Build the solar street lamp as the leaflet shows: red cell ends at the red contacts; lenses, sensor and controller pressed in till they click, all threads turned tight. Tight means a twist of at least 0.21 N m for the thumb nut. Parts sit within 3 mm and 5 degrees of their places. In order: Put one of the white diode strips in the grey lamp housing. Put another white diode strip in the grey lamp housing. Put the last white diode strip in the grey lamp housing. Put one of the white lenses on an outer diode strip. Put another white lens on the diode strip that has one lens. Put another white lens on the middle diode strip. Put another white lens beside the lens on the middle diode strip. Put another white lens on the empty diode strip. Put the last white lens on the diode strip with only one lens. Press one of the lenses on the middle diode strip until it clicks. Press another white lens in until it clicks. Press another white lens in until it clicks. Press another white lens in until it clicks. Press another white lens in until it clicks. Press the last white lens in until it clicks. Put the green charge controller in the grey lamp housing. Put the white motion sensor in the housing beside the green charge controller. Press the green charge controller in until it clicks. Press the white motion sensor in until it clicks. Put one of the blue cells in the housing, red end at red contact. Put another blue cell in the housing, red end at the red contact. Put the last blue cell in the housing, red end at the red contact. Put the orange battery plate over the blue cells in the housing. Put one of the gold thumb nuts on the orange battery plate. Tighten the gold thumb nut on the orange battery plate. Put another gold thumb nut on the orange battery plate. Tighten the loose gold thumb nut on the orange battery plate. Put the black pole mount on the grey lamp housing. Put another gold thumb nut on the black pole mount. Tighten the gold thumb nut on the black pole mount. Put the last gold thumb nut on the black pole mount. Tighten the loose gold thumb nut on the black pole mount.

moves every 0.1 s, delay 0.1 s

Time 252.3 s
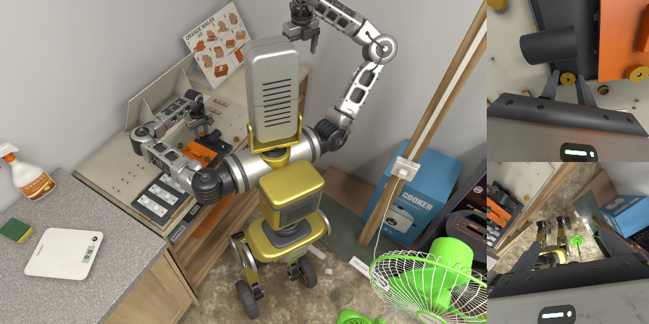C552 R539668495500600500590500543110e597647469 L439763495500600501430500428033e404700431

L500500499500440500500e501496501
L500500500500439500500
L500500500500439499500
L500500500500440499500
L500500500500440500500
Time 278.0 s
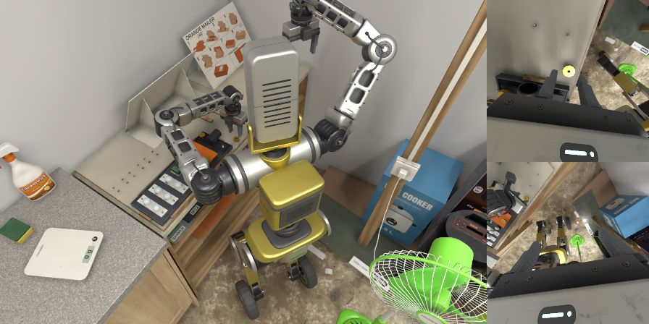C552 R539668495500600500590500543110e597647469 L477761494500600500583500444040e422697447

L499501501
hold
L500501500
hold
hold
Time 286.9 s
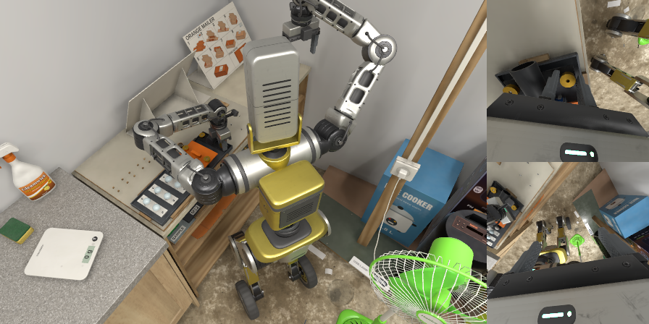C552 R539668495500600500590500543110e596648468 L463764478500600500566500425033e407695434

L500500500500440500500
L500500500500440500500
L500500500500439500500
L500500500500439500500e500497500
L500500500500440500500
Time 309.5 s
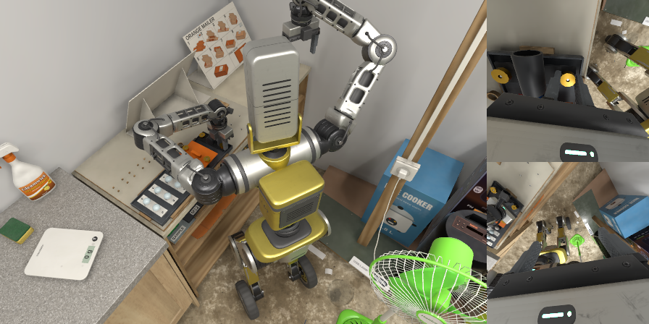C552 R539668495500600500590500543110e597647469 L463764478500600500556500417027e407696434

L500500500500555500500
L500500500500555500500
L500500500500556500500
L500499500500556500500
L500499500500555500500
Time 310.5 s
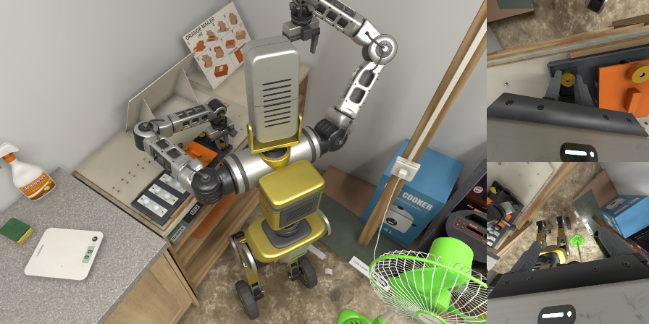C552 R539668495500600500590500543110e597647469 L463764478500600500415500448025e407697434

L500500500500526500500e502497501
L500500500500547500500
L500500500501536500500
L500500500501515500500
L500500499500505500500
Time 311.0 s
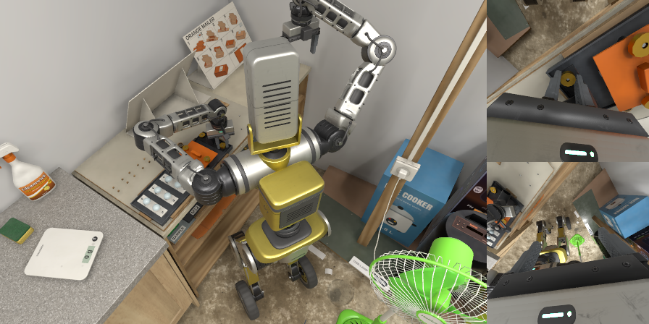C552 R539668495500600500590500543110e596648468 L463764478500600500401500488026e407697434

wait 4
L500500499500502500510
L500500499500502500508
hold
hold
hold
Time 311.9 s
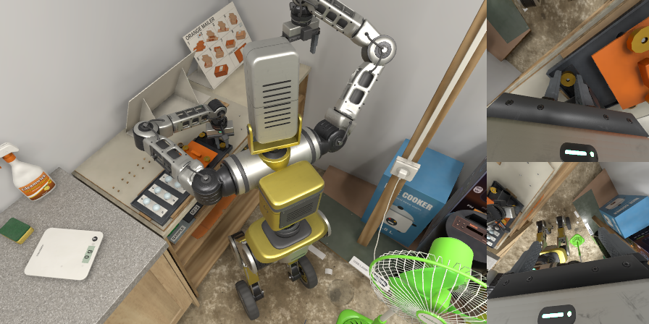C552 R539668495500600500590500543110e596648468 L463764478500600500401500490029e407697434

hold
L500499500
hold
hold
L500499500
L500494500
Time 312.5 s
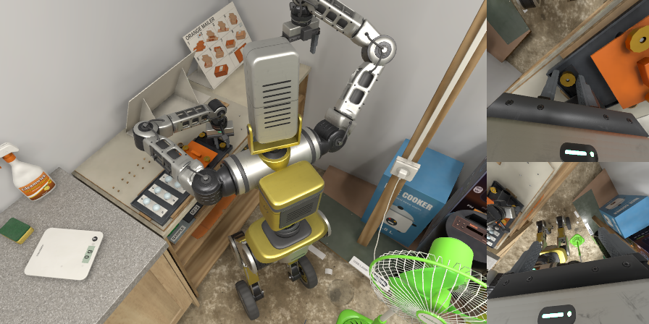C552 R539668495500600500590500543110e596648468 L463764478500600500400500491034e407697434

L500486500
L499474497
L498459492
L496452481
L493453467
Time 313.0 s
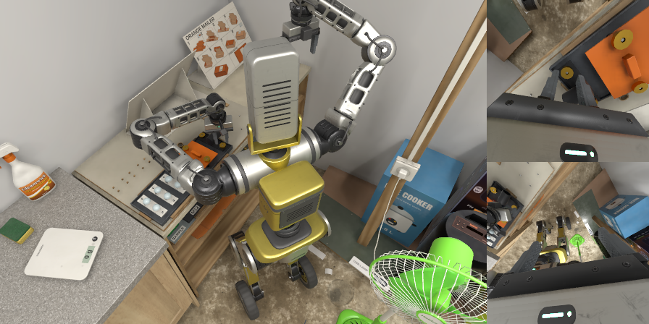C552 R539668495500600500590500543110e596648468 L462750475500600501400500491034e404689430

L491457460e484476472
L490460459e485477470
L492467465
L495478475
L497487486
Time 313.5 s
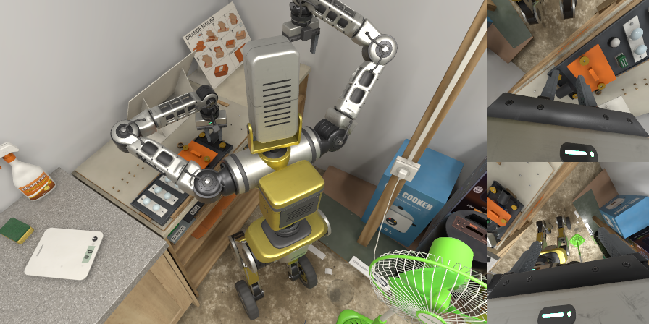C552 R539668495500600500590500543110e597647469 L459729456500600501400500491034e398679416

hold
hold
hold
hold
hold
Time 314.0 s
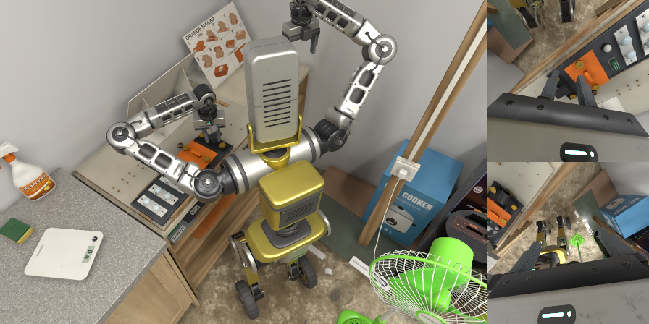C552 R539668495500600500590500543110e597647469 L458727454500600500400500491034e398678415

hold
hold
hold
hold
hold
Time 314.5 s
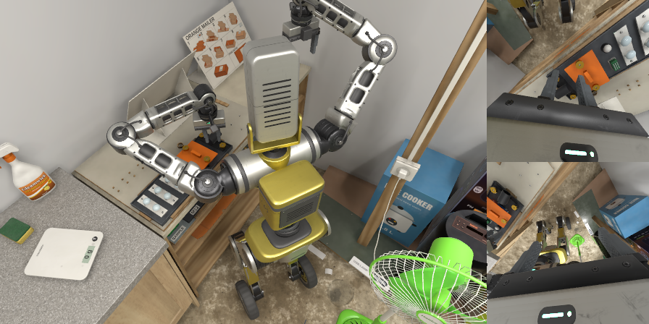C552 R539668495500600500590500543110e597647469 L458727454500600500400500491034e398679415

hold
hold
hold
hold
hold
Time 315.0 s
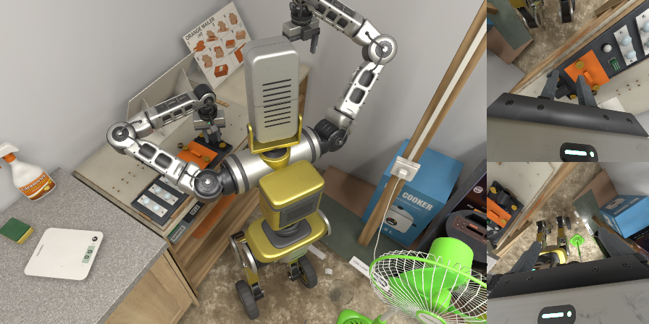C552 R539668495500600500590500543110e597647469 L458727454500600500400500491034e398679415

done
